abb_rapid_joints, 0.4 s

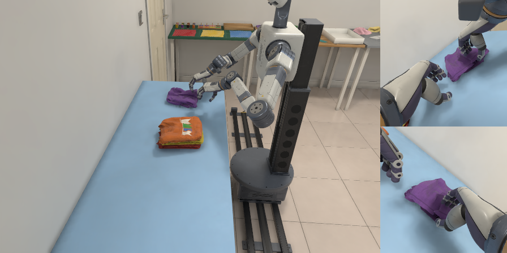R joints 39 28 -64 123 8 -85 66, 483 -22 59, 16 12 -98, 98 13 18, 43, tips 15 18 124, 21 76 125, 4 77 125, -13 77 122, -28 80 109. L joints 32 57 -63 142 7 -67 71, 427 122 85, 26 -19 -95, -93 21 -30, 43, tips 15 -18 124, 21 -76 126, 4 -76 125, -12 -77 122, -28 -79 110. Torso joints 653. Base. Camera 428 1546 816, 5 -83 -55, -100 -7 1
T_ROB_R: MoveAbsJ [38.9,28.2,-64.4,122.9,8.4,-85.0,65.8], vmax, fine, tool0;
T_ROB_R: g_MoveTo 43.4;
T_ROB_R: Set_thumb [15.0,18.1,124.4];
T_ROB_R: Set_index [20.9,75.9,125.0];
T_ROB_R: Set_middle [3.8,77.0,125.1];
T_ROB_R: Set_ring [-12.6,77.2,121.7];
T_ROB_R: Set_little [-28.0,79.5,109.4];
T_ROB_L: MoveAbsJ [32.3,56.7,-62.9,141.8,6.6,-67.2,70.6], vmax, fine, tool0;
T_ROB_L: g_MoveTo 43.4;
T_ROB_L: Set_thumb [14.8,-17.7,124.3];
T_ROB_L: Set_index [21.0,-76.1,125.5];
T_ROB_L: Set_middle [4.1,-76.1,125.4];
T_ROB_L: Set_ring [-12.5,-76.8,121.9];
T_ROB_L: Set_little [-27.6,-78.7,109.5];
Set_torso [653.2];
Set_base [0.0,0.0,0.0];

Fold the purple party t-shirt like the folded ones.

T_ROB_R: MoveAbsJ [38.2,26.5,-64.9,119.3,8.4,-84.2,66.0], vmax, fine, tool0;
T_ROB_R: g_MoveTo 44.3;
T_ROB_R: Set_thumb [15.1,17.3,124.4];
T_ROB_R: Set_index [20.9,76.9,125.5];
T_ROB_R: Set_middle [4.0,77.1,125.2];
T_ROB_R: Set_ring [-12.6,76.9,121.7];
T_ROB_R: Set_little [-28.0,79.3,109.4];
T_ROB_L: MoveAbsJ [34.4,58.9,-62.0,142.8,14.3,-68.0,69.1], vmax, fine, tool0;
T_ROB_L: g_MoveTo 41.5;
T_ROB_L: Set_thumb [14.8,-18.8,124.3];
T_ROB_L: Set_index [21.0,-75.7,125.3];
T_ROB_L: Set_middle [4.1,-75.1,125.4];
T_ROB_L: Set_ring [-12.5,-75.6,121.9];
T_ROB_L: Set_little [-27.5,-78.3,109.5];
